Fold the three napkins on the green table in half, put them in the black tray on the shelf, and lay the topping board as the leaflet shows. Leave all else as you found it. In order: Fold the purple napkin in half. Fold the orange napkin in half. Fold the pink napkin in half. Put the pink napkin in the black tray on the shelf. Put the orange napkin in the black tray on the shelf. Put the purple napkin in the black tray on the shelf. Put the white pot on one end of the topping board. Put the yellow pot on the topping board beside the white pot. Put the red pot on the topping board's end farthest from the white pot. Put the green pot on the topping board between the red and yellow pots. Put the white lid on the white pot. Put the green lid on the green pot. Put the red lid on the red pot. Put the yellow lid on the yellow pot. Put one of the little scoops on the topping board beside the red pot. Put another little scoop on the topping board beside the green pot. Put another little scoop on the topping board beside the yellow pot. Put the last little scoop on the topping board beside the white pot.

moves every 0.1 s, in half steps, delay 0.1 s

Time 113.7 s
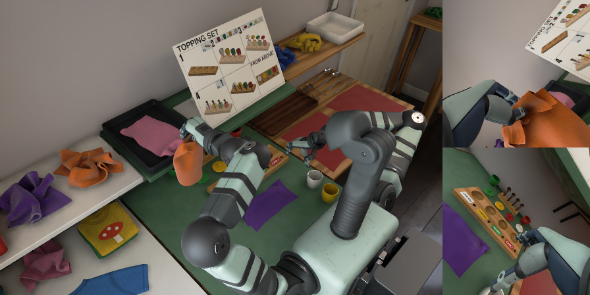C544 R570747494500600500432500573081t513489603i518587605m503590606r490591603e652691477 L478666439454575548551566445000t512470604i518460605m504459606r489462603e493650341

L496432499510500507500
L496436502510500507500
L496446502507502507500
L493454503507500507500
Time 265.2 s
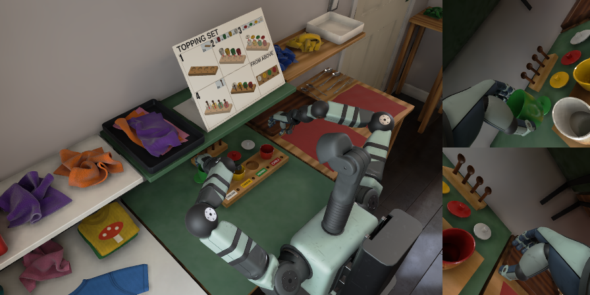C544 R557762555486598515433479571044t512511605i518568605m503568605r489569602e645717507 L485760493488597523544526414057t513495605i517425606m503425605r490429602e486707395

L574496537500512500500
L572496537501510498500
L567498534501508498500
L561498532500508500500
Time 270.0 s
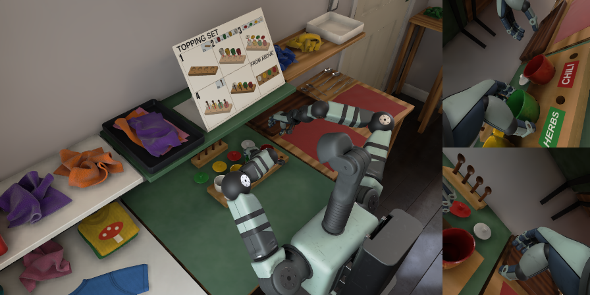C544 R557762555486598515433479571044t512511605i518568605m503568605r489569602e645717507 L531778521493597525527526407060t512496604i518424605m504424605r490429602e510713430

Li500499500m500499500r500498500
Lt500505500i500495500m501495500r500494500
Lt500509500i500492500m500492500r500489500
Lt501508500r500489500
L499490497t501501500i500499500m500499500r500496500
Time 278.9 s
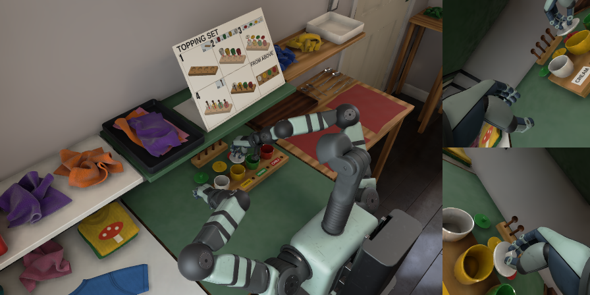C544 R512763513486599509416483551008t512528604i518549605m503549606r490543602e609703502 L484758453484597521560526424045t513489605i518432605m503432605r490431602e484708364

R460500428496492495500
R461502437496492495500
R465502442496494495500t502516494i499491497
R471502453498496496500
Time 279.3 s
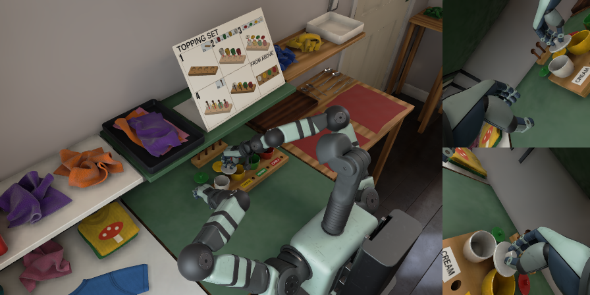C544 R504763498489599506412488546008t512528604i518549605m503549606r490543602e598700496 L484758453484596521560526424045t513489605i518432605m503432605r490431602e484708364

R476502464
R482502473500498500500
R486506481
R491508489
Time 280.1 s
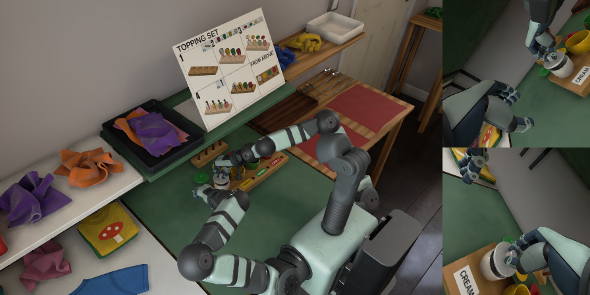C544 R497766489491599505411490545008t513529604i517550605m503549606r490543602e588700490 L484758453484596521560526424045t513489605i518432605m503432605r490431602e484708364

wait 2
L503498499
hold
R503500502
hold
R504498501
Rt501514495i500490496m501493496
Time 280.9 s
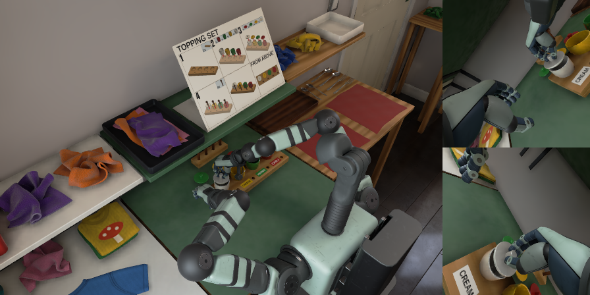C544 R497766490491599505411490545008t513529604i517550605m503549606r490543602e588700490 L484758453484596521560526424045t513489605i518432605m503432605r490431602e484708364

hold
R503502499
R504508501e498510511
R506512502
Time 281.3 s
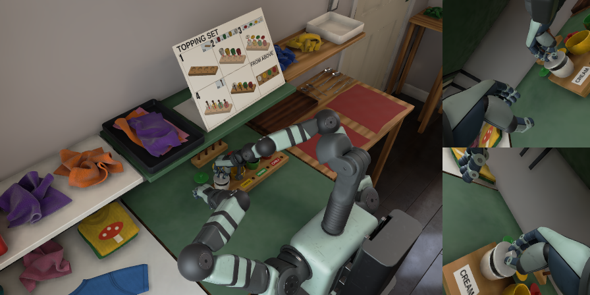C544 R497767490491599505411490545008t512528604i518549605m504548605r490543602e589700490 L484758453484596521560526424045t513489605i518432605m503432605r490431602e484708364

R506510502
R503508499t502513496i499493497m500494498
R502508497t502510497i499494498m500495498
R504508498
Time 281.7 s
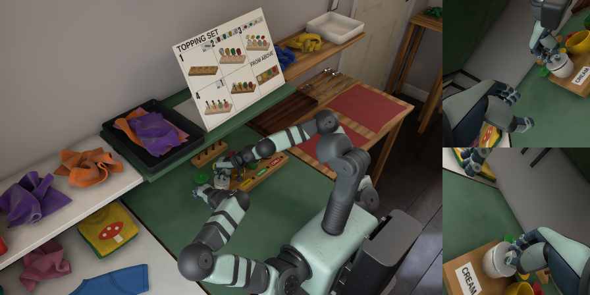C544 R498769490491599505411490545008t513528604i518549605m504548605r490543602e588702492 L484758453484596521560526424045t513489605i518432605m503432605r490431602e484708364

R503506499
R502504501
hold
hold
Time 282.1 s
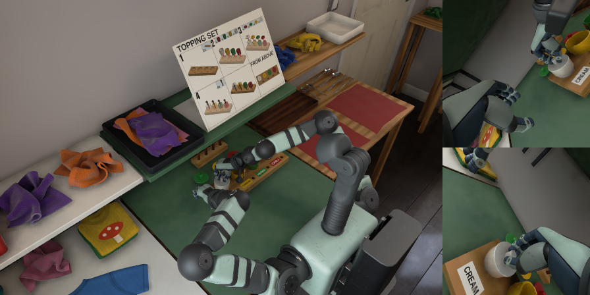C544 R498771490491599505411490545009t514528604i518550605m503548605r490543602e588702492 L484758453484596521560526424045t513489605i518432605m503432605r490431602e484708364

hold
R503502499
R503504499
hold
Rt500512496i500492497
R503504499t500514496i499491497m500494498
Rt500515494i499490496
Rt500512496i499493497m500495498
R503502499t500504499i500497499m501498499
R503500499t500499500i501500500m501500500
Ri501501500m500501500r500501500
R503500499t500499500m500501500r500502500
Rt500499500i500501500m500502500
Rt500496500i500503500m500503500r500504500
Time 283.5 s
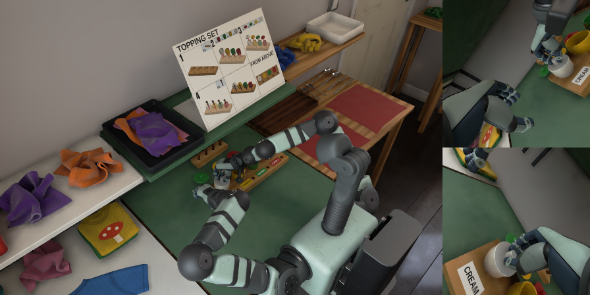C544 R498771490491599505411490545011t513527604i518551605m503550606r490544602e588702492 L484758453484596521560526424045t513489605i518432605m503432605r490431602e484708364

Rt500492500i500507500m500509499r500508500
Rt500489500i500508500m500510499r500509500
R503498499t499494501i500501500m500502500r500508500
R503484499501500503500t499493501i500501500m500502500r500508500
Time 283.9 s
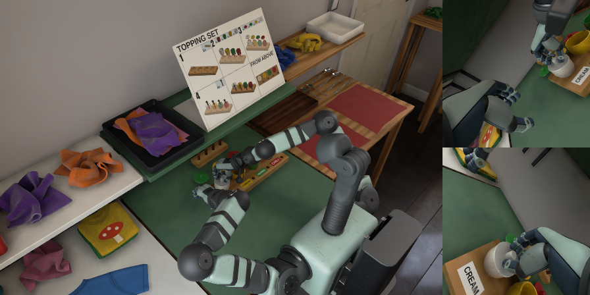C544 R498771490491599505411490545025t513520604i518558605m503559605r490553602e588702492 L484758453484596521560526424045t513489605i518432605m503432605r490431602e484708364

R502468501503500507500t499493500i500502500m500502500r500507500
R502464501503500507500t500498500
R499472502503500507500t500502500r500503500
R488488511504500508500
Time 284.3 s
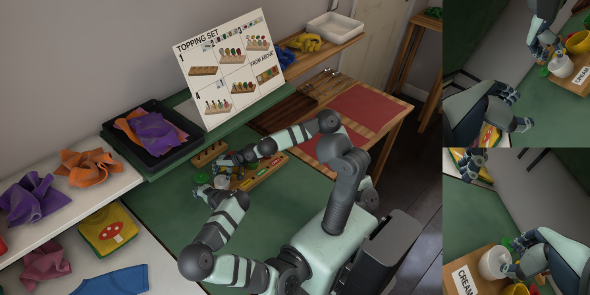C544 R498765490487599506412486545033t512515604i518560605m503560605r490560602e590701491 L484758453484596521560526424045t513489605i518432605m503432605r490431602e484708364

R475500519504500508500
R462510530504500508500
R453514540506500509500
R450518541504500508500
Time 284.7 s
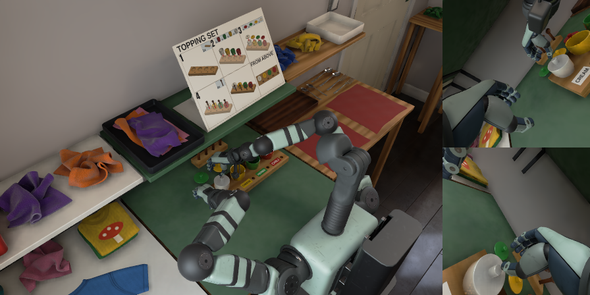C544 R491766495482598509413479544030t513518605i518560605m503561605r490561602e587702492 L484758453484596521560526424045t513489605i518432605m503432605r490431602e484708364

R455518537
R464520531
R473524525498500499500
R476530520496500495500
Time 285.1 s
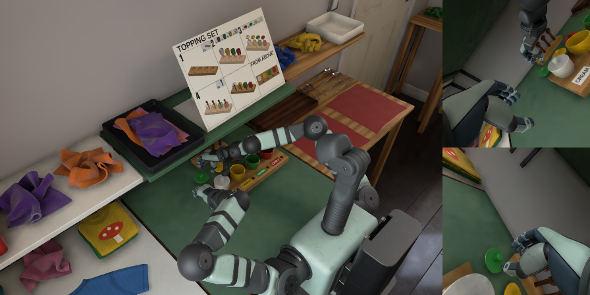C544 R481770503480597510413477544030t513518605i518560605m503561605r490561602e580708492 L484758453484596521560526424045t513489605i518432605m503432605r490431602e484708364

R480534518496500492500
R484534516497500491500
R489534512497500491500
R494532505496500492500
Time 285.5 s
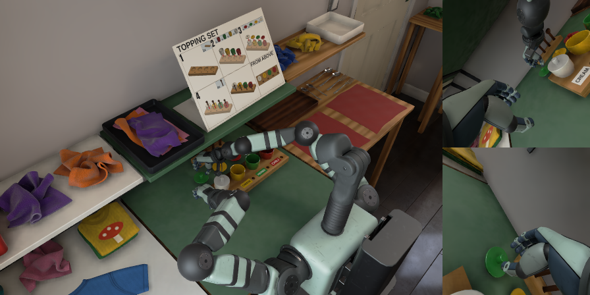C544 R476778506486599508412484544030t513518605i518560605m503561605r490561602e574714492 L484758453484596521560526424045t513489605i518432605m503432605r490431602e484708364

R498530503496500495500
R501526503498500496500
R502524501
R503514499498500499500
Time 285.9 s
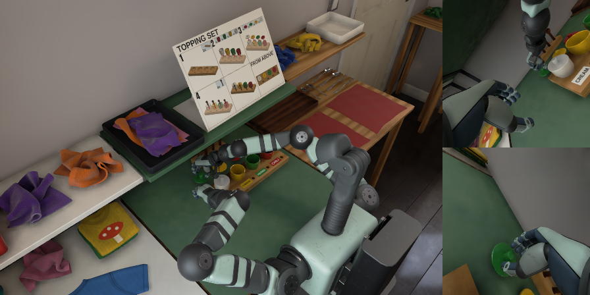C544 R476784507490599505411489544030t513518605i518560605m503561605r490561602e570718491 L484758453484596521560526424045t513489605i518432605m503432605r490431602e484708364

hold
R503500499
hold
Rt500502500i499499500m500499500r500499500
Rt500505500i499495500m500495500r500495500
hold
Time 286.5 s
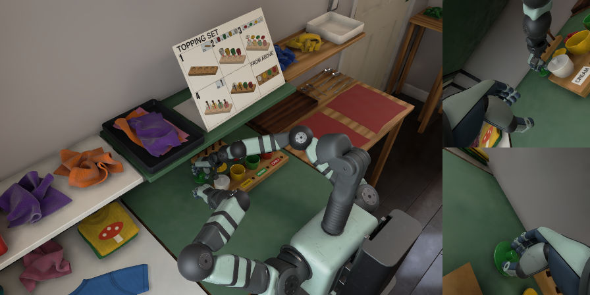C544 R476785507491599505411490544029t513518605i518560605m503560605r490561602e569719492 L484758453484596521560526424045t513489605i518432605m503432605r490431602e484708364

Rt500505500i500495500m500495500r500495500
Rt500505500i500495500m500495500r500495500
Ri500495500m500495500r500495500
Rt500504500i500495500m500495500r500495500
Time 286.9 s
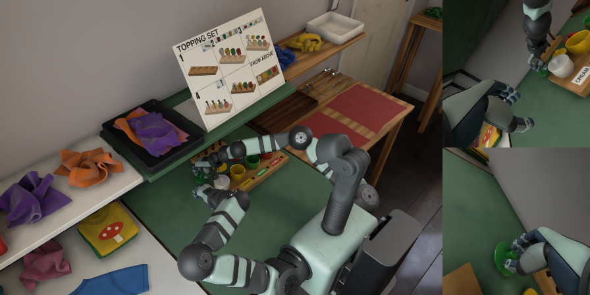C544 R476785507491599505411490544016t513524605i517553605m503554605r490554602e569719492 L484758453484596521560526424045t513489605i518432605m503432605r490431602e484708364

Rt500504500i500499500m500495500r500495500
Rt500505500
Rt500503499i500497499m500499499r500496500
Rt501509497i500493498m500498498r500496500
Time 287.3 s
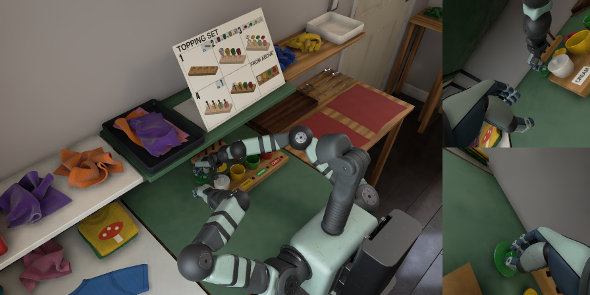C544 R476785507491599505411490544011t513527605i517552606m503550606r490549602e569719492 L484758453484596521560526424045t513489605i518432605m503432605r490431602e484708364

Rt501514494i500489496m501495497
Rt501513495i500491497
Rt501510497i499493498m500496499r500499500
Rr500499500
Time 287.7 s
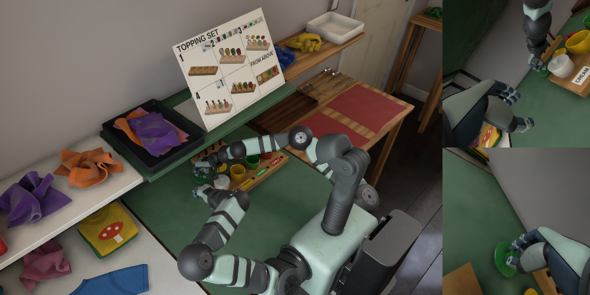C544 R476786507491599505411490544008t513529604i518549605m504550605r490545602e569719492 L484758453484596521560526424045t513489605i518432605m503432605r490431602e484708364

hold
hold
R503488499502500504500
R506480499504500508500e510496510
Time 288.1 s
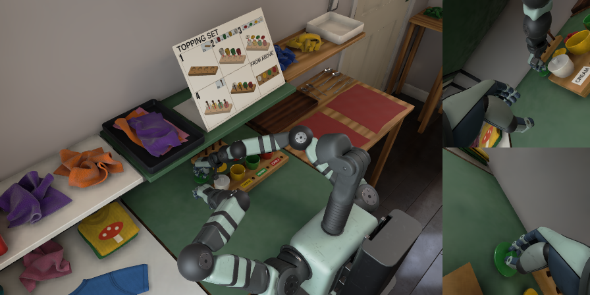C544 R476785507491599505411489544009t513528604i517549605m503550605r490544602e569719492 L484758453484596521560526424045t513489605i518432605m503432605r490431602e484708364

R509472497504500508500
R511472495504500508500
R512468496505502511500
R516464499505502511500
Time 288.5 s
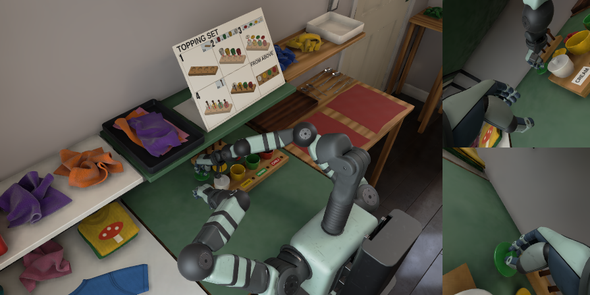C544 R477780506484598508412482544009t513528604i517549605m503550605r490544602e573717493 L484758453484596521560526424045t513489605i518432605m503432605r490431602e484708364

R522458500505502511500
R529458500506500509500
R532460503504502508500
R535464505
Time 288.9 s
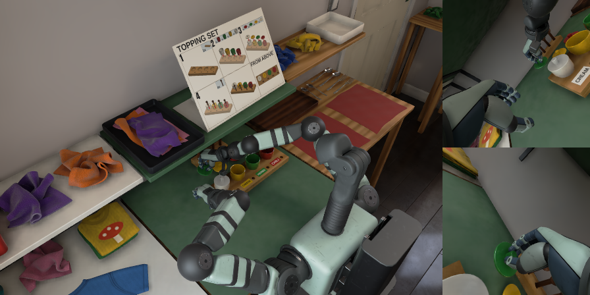C544 R481772507477597512414474544009t513528604i517549605m503550605r490544602e579711495 L484758453484596521560526424045t513489605i518432605m503432605r490431602e484708364

R543470508500502500500
R554474513498504499500t500510497
R566478521498504496500
R574482527497504493500
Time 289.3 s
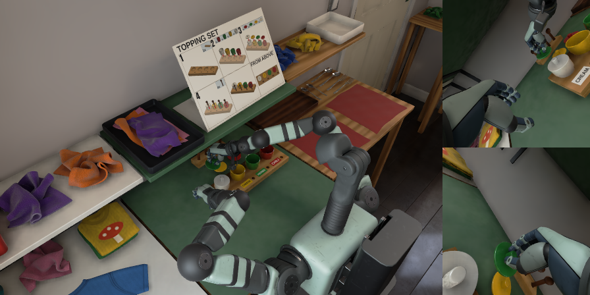C544 R491766509477596513415474546009t513528604i517549605m503550605r490544602e588706497 L484758453484596521560526424045t513489605i518432605m503432605r490431602e484708364

R577486526496506492500e560492522
R573488524495506494500
R565494518495504494500t500511496m501496498
R562498516496506492500
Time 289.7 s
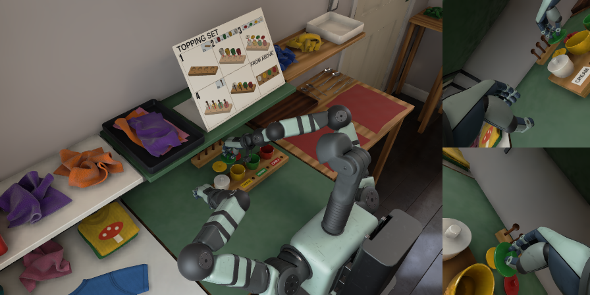C544 R506763515482598510416479550009t513528604i517549605m503550605r490544602e601704501 L484758453484596521560526424045t513489605i518432605m503432605r490431602e484708364

R560500512496506492500t500510497
R556500510496506492500
R553502508496506492500
R550504508496504492500
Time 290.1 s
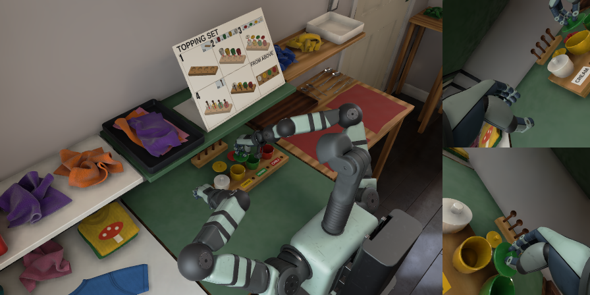C544 R519764517488599508417486554009t512528604i517549605m503550605r490544602e611703502 L484758453484596521560526424045t513489605i518432605m503432605r490431602e484708364

R543504508496504495500t500512496
R536504508t501513495i500492497m500495498
R527506507t501515495i500491497
R523506506t501515495m500494498
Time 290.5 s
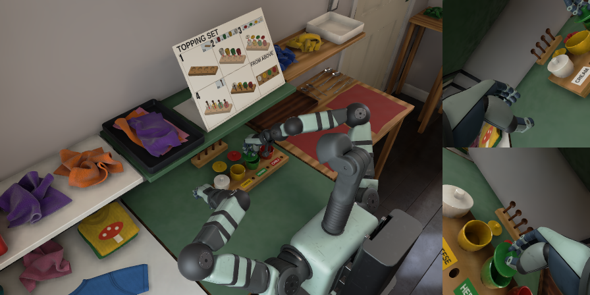C544 R527765519491599506418489557008t512529604i518549605m503550605r490544602e618703503 L484758453484596521560526424045t513489605i518432605m503432605r490431602e484708364

R515506506t501513496i499492497m501495498
R512508504t501510497i499494498
R509506501
hold
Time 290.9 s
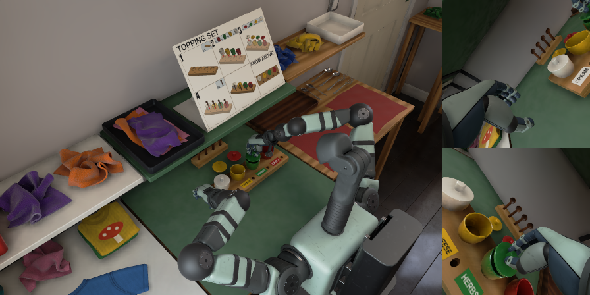C544 R530767520491599506418489557009t512528604i517549605m504550605r490544602e621704504 L484758453484596521560526424045t513489605i518432605m503432605r490431602e484708364

Rm500496498
hold
hold
R498502499
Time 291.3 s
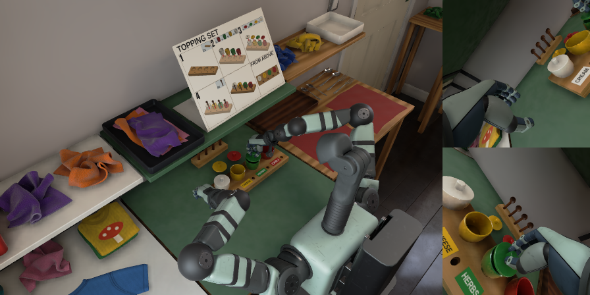C544 R530767521491599506418489557009t513528604i517549605m503550605r490544602e622705504 L484758453484596521560526424045t513489605i518432605m503432605r490431602e484708364

R498506499
R498508499
R501508498
R501508498
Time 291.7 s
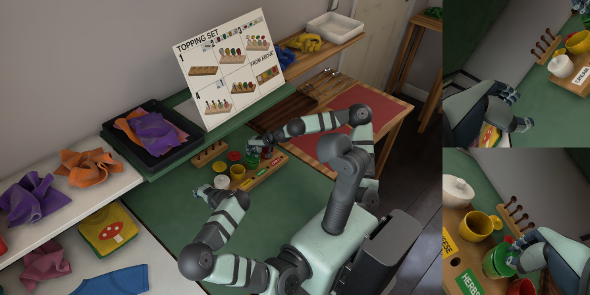C544 R530768521491599506418489557009t513528604i517549605m503550605r490544602e621705505 L484758453484596521560526424045t513489605i518432605m503432605r490431602e484708364

R501508498
R501510498
R501510498
hold
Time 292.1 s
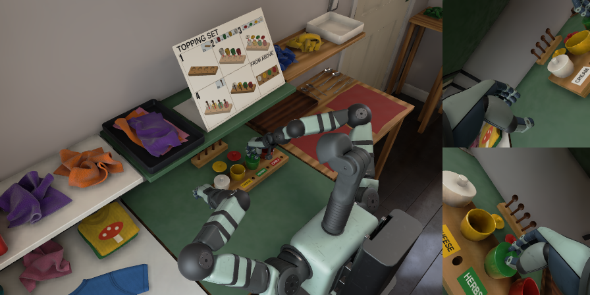C544 R530770521491599506418489557009t513528604i517549605m503550605r490544602e621706505 L485758453484596521560526424045t513489605i518432605m503432605r490431602e484708364

Rt501512496i500493497m500495498
Rt501514495i500492497
Rt502515495i500491497m500494498
hold
R504504498
R505504496
hold
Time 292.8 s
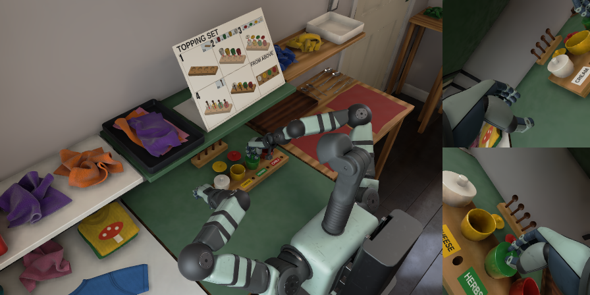C544 R530770521491599506418489557008t513529604i518549605m503550605r490544602e621706505 L484758453484596521560526424045t513489605i518432605m503432605r490431602e484708364

hold
R504502498t501511497i499493498m501495498
R504500498t500504499i500498499m500498499
Rt500499500i500501500m500501500
Rr500501500
Rt500499500m500501500r500502500
R501500498t500499500i500501500m500501500
Rt500497500i500503500m500503500r500504500
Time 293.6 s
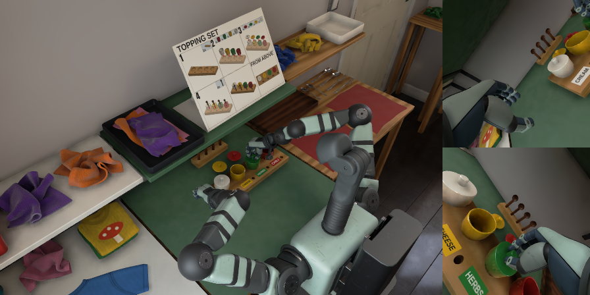C544 R530770520491599506418489557011t513528604i519551606m503552606r490546602e621706505 L484758453484596521560526424045t513489605i518432605m503432605r490431602e484708364

Rt500492500i500508499m500507499r500508500
R501498498t500496501i499502500m501500500r500505500
R503484499502500501500t500493500i499503500m500501500r500507500
R502466501502502504500t500493500m500501500r500506500
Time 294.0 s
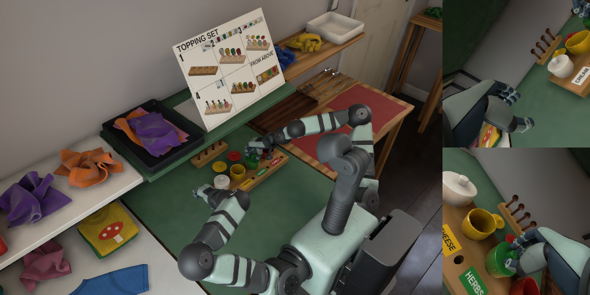C544 R530770520491599506418489557019t513524604i518556605m503556605r489552602e621705505 L484758453484596521560526424045t513489605i518432605m503432605r490431602e484708364

R500462500505502506500t500493500i500505500m500505500r500508500
R497472501505502506500t500497500r500506500
R490488510505504506500
R481498521504504508500e486512510
